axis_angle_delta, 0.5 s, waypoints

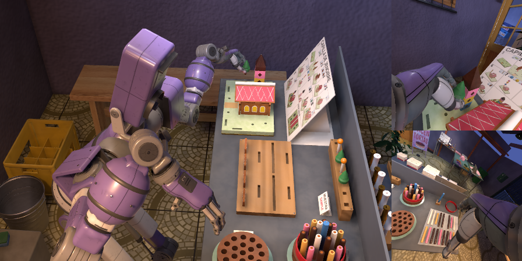R 417 -270 1284, 0 0 -100, 100 0 0, 96, tips 15 -12 123, 21 106 124, 4 106 125, -13 107 122. L 188 797 959, 68 10 -72, 11 -99 -4, 17, tips 15 -25 125, 15 -69 125, 7 -44 66, -10 -41 59. Base. Camera 715 -905 2171, -31 68 -66, 92 39 -3

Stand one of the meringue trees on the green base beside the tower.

right position: 0.0 0.0 0.0; rotation: -0.99 0.01 -0.15 0.1
left position: -1.9 1.2 -8.3; rotation: -0.45 -0.27 -0.85 4.4; gripper: 0.2; thumb: 0.0 -0.6 -0.1; index: 0.1 0.6 -0.1; middle: 0.0 0.0 0.0; ring: 0.0 0.0 0.0
base: 0.0 0.0 0.0
